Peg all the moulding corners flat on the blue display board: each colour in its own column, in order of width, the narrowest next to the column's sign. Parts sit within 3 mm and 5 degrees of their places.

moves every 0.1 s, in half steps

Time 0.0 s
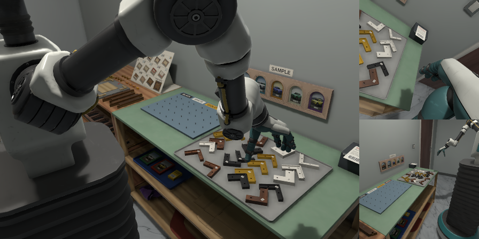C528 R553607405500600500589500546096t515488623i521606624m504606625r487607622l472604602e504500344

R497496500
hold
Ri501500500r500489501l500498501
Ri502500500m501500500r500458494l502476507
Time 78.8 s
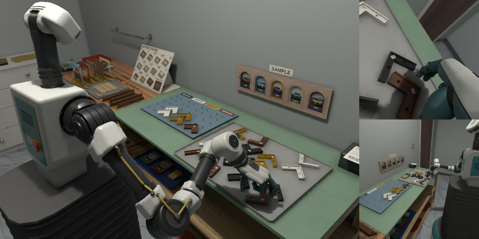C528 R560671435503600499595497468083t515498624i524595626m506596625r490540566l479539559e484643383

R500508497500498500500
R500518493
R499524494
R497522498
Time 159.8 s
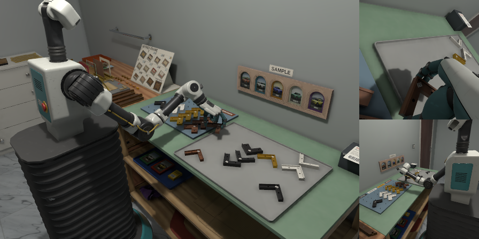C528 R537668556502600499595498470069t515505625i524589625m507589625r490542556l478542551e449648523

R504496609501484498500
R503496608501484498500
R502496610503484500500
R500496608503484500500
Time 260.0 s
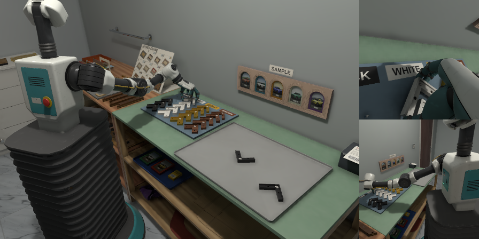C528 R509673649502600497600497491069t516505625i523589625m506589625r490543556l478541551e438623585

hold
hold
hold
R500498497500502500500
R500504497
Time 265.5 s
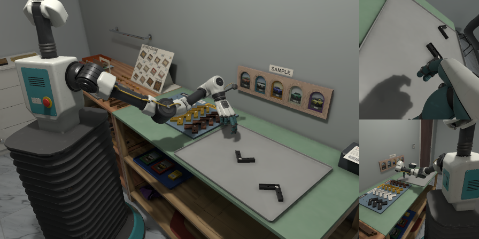C528 R554668542500600498534498406083t515498624i523596625m506596625r490540566l479539560e476630523

R517496379498532499500
R515494378498532499500
R510496382500530500500
R510494379500532500500
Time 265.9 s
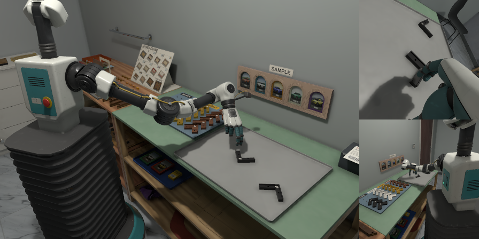C528 R558669517500600498512498401083t515498624i523596625m506596625r490540566l479539560e480622509

R504498392500530500500
R500504412498524499500
R497510442498516499500
R496508472
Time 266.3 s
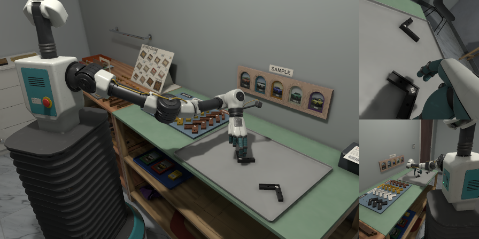C528 R559670499500600497495497400083t515498624i523596625m506596625r490540566l479539560e481616502

R492504494
hold
R493496500
hold
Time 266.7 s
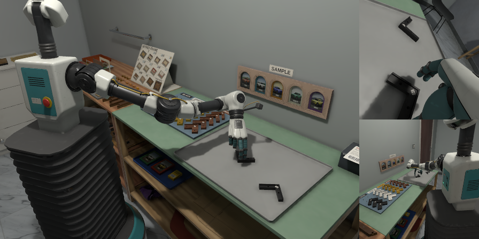C528 R559671498500600497494497400083t515498624i523596625m506596625r490540566l479539560e481617502

hold
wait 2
R493494500
R490494500
hold
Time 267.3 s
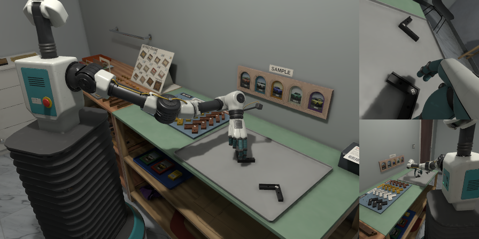C528 R559671499500600497494497400083t515498624i523596625m506596625r490540566l479539560e481617502

hold
hold
R493504502
R491514505
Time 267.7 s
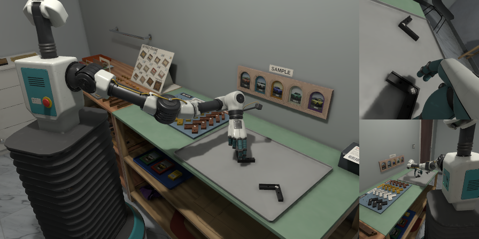C528 R559672499500600497494497400083t515498624i523596625m506596625r490540566l479539560e481617502

R491520505
R493520502500498500500
R494518501
R494516498t500505500i500495500m500495500
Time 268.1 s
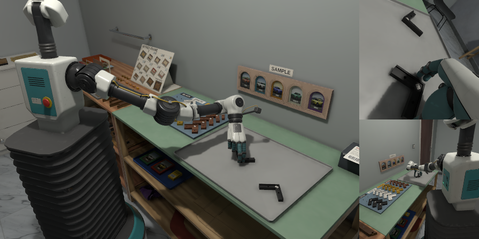C528 R559677500500600497495497400083t515498624i523596625m506596625r490540566l479539560e480620505

R494510498
Rt500505500i500495500m500495500
R494496498t500505500i500495500m500495500
Rt500501500i500495500m500495500
Rt500506500i500497500m500498500
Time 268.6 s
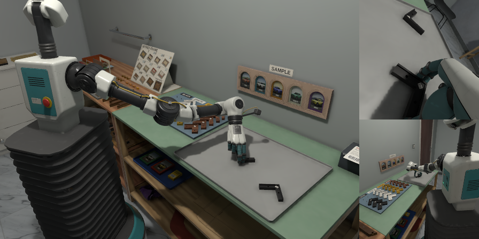C528 R558679500500600497495497400072t515502624i523589625m506589625r490540566l479539560e480622507

Rt501521499i500492500m500492499r500500498l500501498
Rt502535496i499486500m500486498r500500497l501500497
Rt502537495i499483499m500483497r500500497l501500497
Rt502538494i499480499m500481497r500500497l501500497
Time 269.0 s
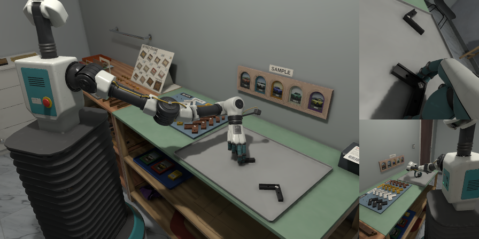C528 R558679500500600497495497400069t515505624i524589625m507589625r490540563l479539557e480622507

Rr500500497
Rm499481497r500500497l500500498
R494490498t503538494r500500497l500500498
R494482498
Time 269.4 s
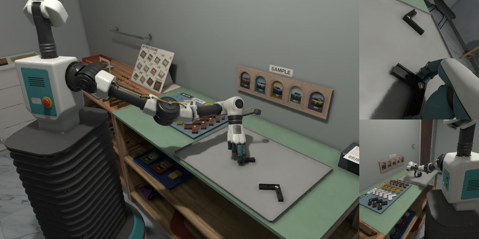C528 R559678500500600497495497400069t515505624i524589625m506589625r491539560l479539554e480621506

R494470498r500501497l500501498
R494458498
R494456511500496500500
R491460531500488500500r499501499l500501499
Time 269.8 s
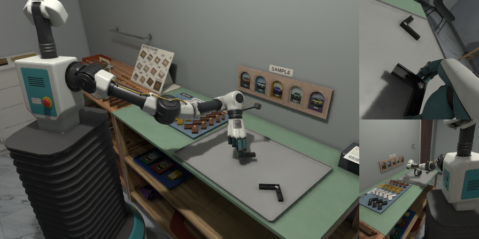C528 R559671501500600497497497400069t515505624i524589625m506589625r491540557l479540552e481617502

R490472555502476501500
R487480573500466500500
R485486585500460500500i498480499r500502499l500501499
R481492587500460500500
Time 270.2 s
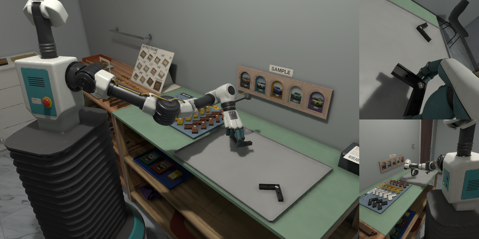C528 R557668516500600497521497402069t515505624i524589625m506589625r490542556l478542551e480618500

R478494584502460501500
R476496580502458501500
R476496577500458500500
R474498576500458500500
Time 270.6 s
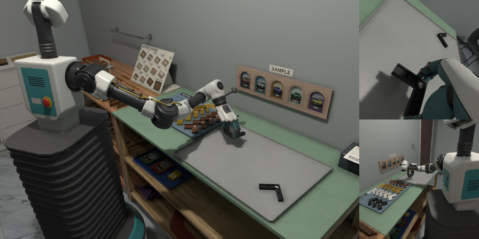C528 R553668533501600497548497412069t515505624i523589625m506589625r490543556l478542551e478623502

R472498576503460500500
R470496575503460500500
R470496575501458498500
R468496574500458500500
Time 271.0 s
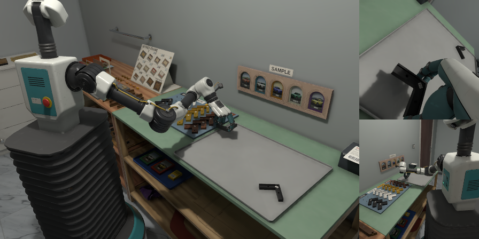C528 R547668549502600498572497430069t515505624i523589625m506589625r490543556l478542551e475629505

R468496571500460500500
R467496573502460501500
R466496570503460500500
R465496569501458498500
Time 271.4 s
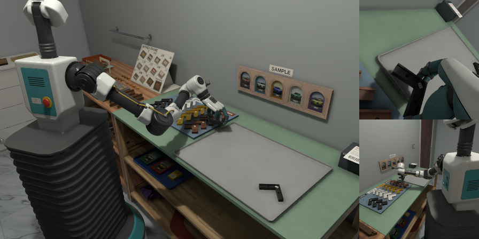C528 R541668564502600499588497453069t515505624i523589625m506589625r490543556l478542551e471636510

R465496569501458498500
R465496569500458500500
R462498569502458501500
R462496569502458501500
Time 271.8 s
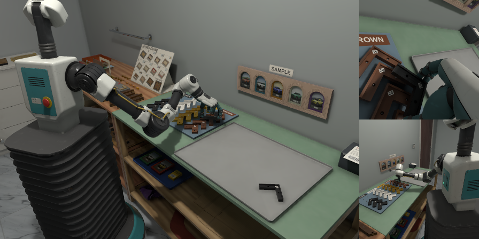C528 R534668578502600499598498482069t515505624i523589625m506589625r490543556l478542551e466642516

R462496569501460498500
R463496568501460498500
R462496569502460501500
R460496568502460501500
